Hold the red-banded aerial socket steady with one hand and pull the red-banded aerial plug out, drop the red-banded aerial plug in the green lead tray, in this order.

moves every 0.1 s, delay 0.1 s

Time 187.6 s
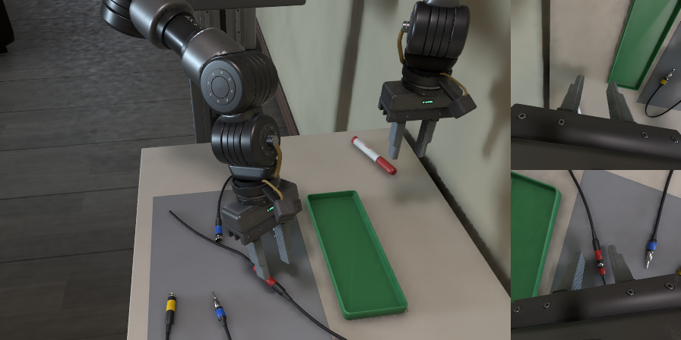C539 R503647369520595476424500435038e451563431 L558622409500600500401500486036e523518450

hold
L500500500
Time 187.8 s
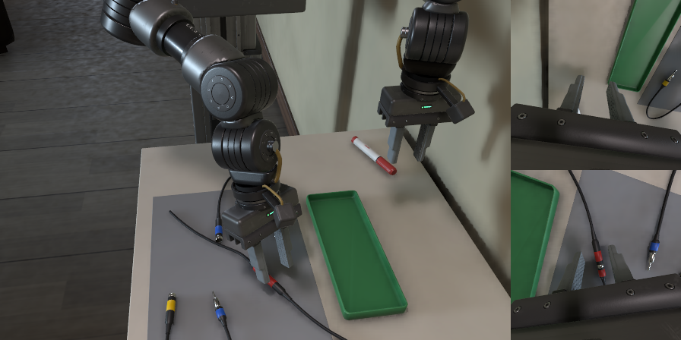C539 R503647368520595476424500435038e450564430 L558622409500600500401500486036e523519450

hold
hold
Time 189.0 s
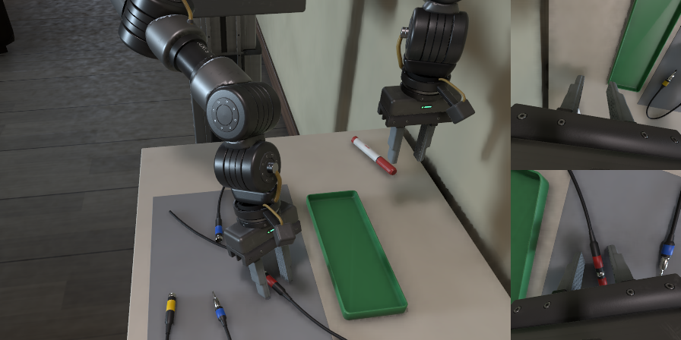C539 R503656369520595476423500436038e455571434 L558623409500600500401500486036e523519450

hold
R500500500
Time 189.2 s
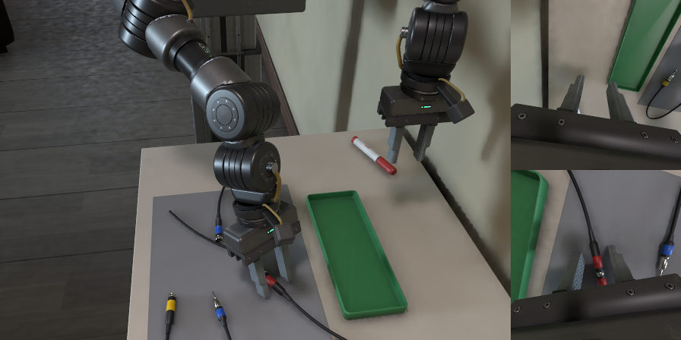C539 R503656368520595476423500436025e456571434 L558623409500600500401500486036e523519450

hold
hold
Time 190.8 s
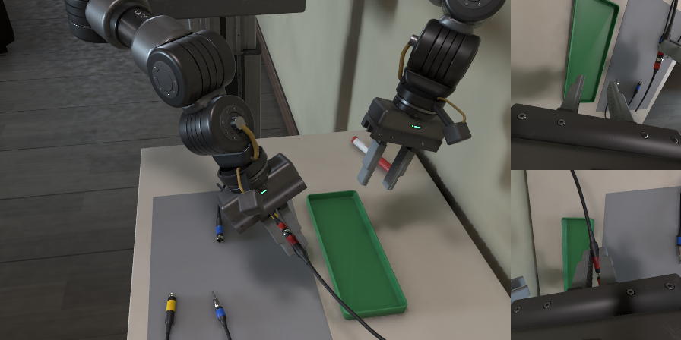C539 R511629365554583483419546464011e436562425 L539621389466593484408464487036e533528445

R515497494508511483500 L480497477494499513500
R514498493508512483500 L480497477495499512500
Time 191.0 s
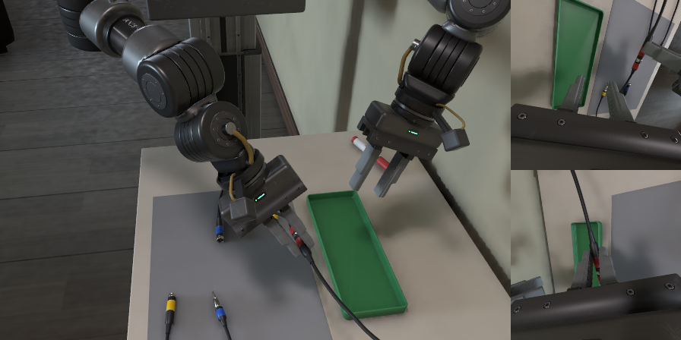C539 R514628364561577483422556473003e434566425 L535620384458589480411456488036e537530444

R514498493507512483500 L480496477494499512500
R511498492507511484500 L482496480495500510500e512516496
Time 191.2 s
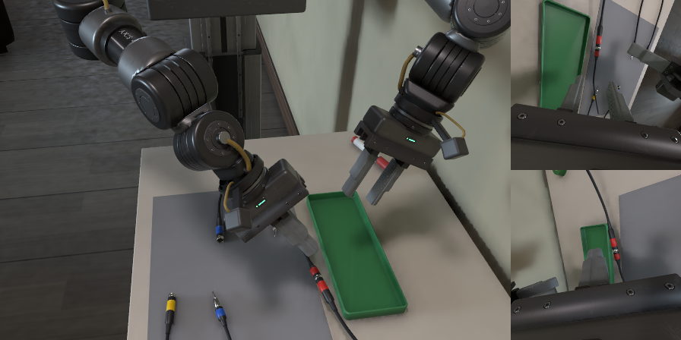C539 R517628363568571482427565482000e433569425 L532620380452585477415449489036e540532444

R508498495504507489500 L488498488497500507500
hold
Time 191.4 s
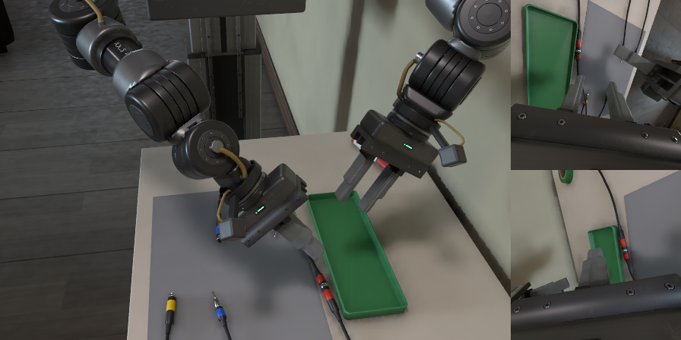C539 R519628361573566480432572489000e432572426 L529619377448582475417444491036e541535443

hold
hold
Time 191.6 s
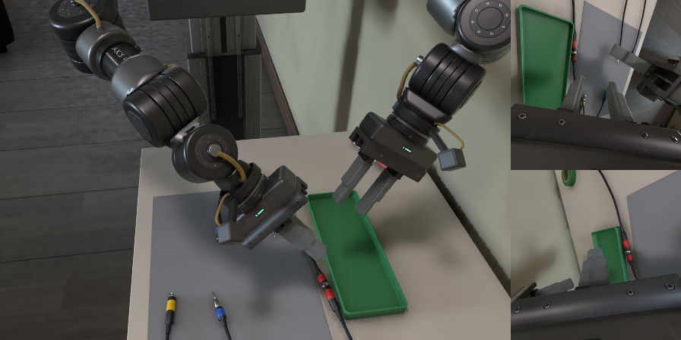C539 R519628361573565480432573489000e432573426 L529619377447581475418444490036e542536443

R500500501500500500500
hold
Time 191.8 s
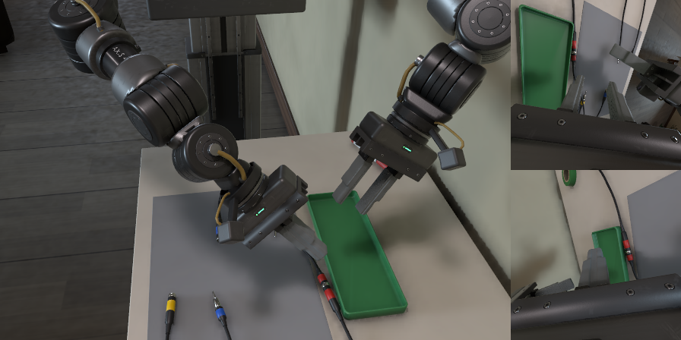C539 R519628361573565480432573489000e431573426 L529619377447581475418444490036e542536443

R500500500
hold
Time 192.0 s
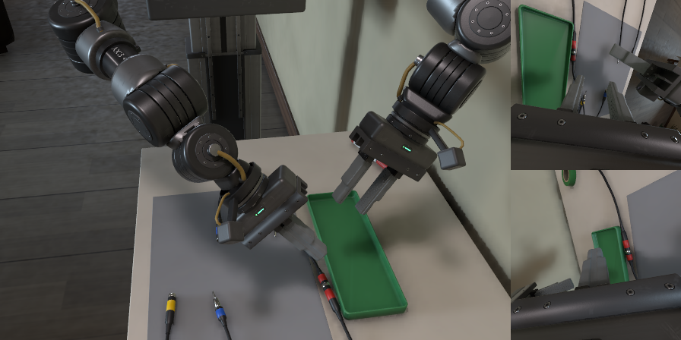C539 R519628361573565480432573489000e431573426 L529619377447581475418444490036e542536443

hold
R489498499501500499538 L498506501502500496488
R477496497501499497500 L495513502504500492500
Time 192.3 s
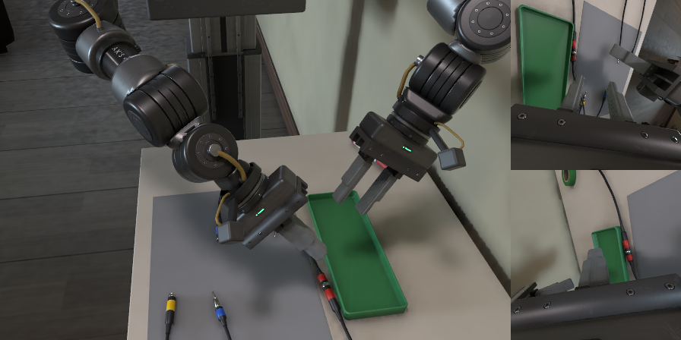C539 R519628361573565480432573489000e431573426 L529619377447581475418444490036e541536443

R461494495502498494500 L491521503506500487500
R452493495503498492500 L488525503508500484500
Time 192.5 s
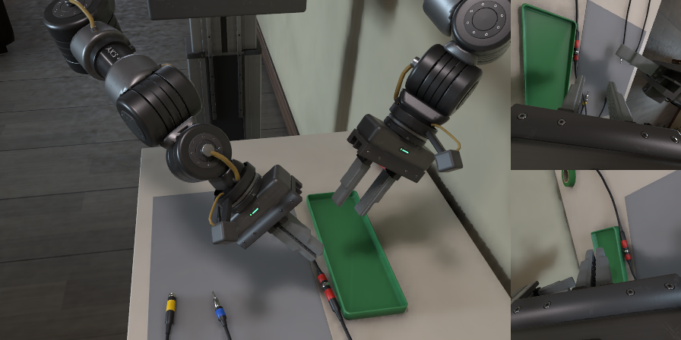C539 R514627361575564481434574489017e424574425 L528622377452585478415449489024e537537443

R447492494504498492500 L487529504509500482500e469521499
R451492494504498493500 L488530504510500482500e473528499
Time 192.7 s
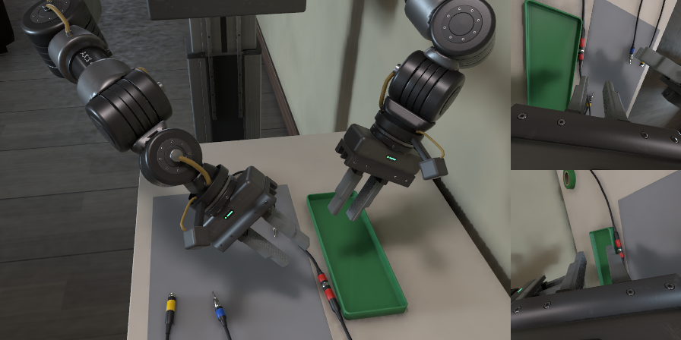C539 R504625360578560483438578490038e415575424 L526627378462591483410459486024e532540442

R462493496503498494500 L491529504509499482500e477531499
R473495497502498496500 L492528503508499483500e487532500
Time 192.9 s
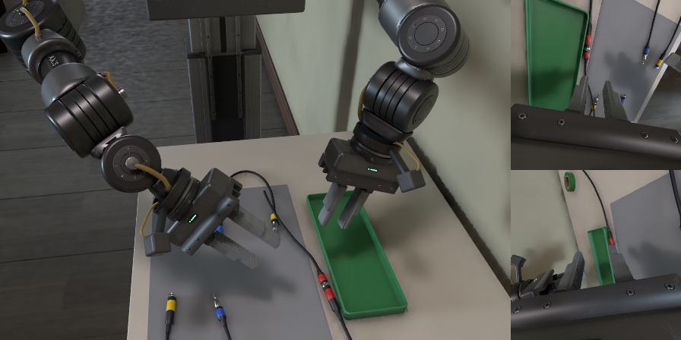C539 R495624358581557485442581491038e409575424 L523633379473596489406471484024e527546442

R486497499 L491530502506500485500e493533500
R494499499501500499500 L491533501504500487500e498535500
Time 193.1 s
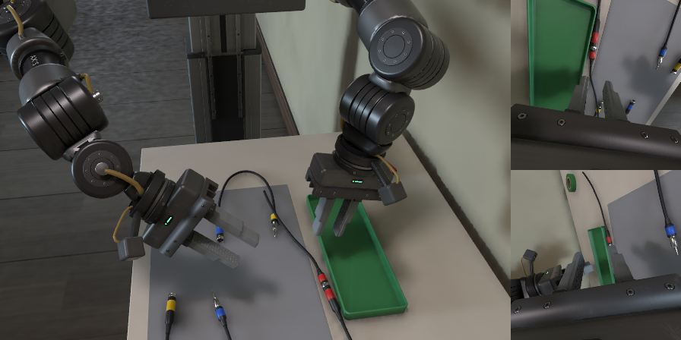C539 R491623358583555487444582492038e407574424 L522638379483598494403483482024e526552442

L492531500502500490500e501534500
L494525499501500492500
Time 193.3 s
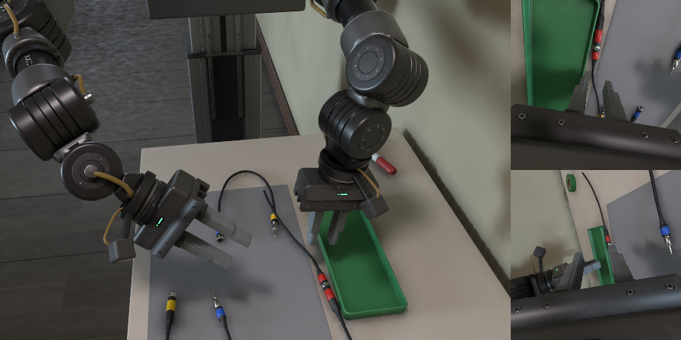C539 R490623358583554487444583492038e407575424 L520644379491600496402491482024e526559442

R500500501 L496516499
L498506500500500498500
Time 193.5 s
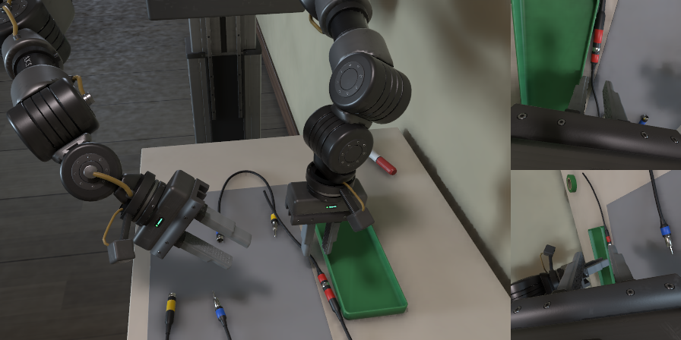C539 R490623358583554487445583492038e407575424 L519649379496600497402496482024e527564442

L500501500
L500499500
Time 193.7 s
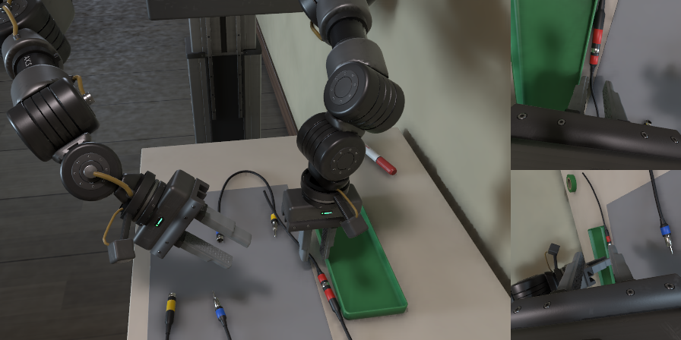C539 R490623358583554487444583492038e406575424 L519650379497600497402497482024e527564442

hold
L500504500
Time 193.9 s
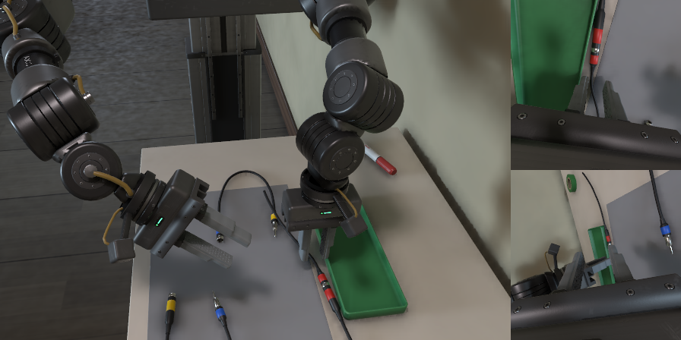C539 R490623358583554487444583492038e406575424 L519650379497600497402497482024e528564442

L500511500
L500517500
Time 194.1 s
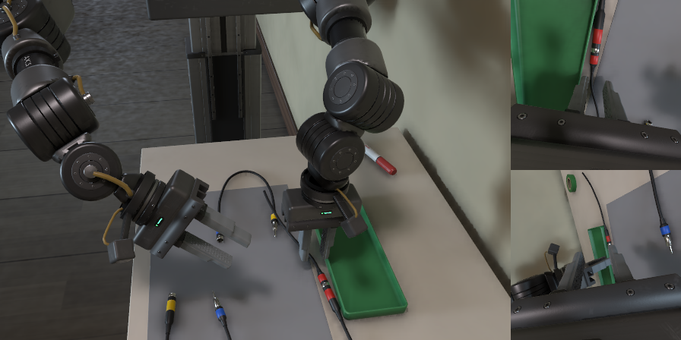C539 R490623358583554487444583492038e407575424 L519651379497600497402497482024e528565442

L500517499
L499513499
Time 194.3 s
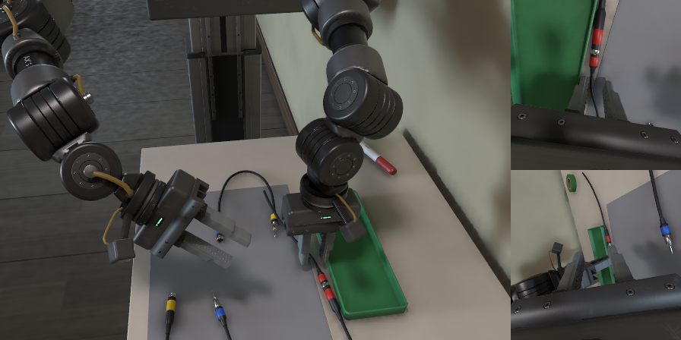C539 R490623358583554487444583492038e407575424 L519654379497600497402497482024e530569442

L498507499499499501500
L495502499
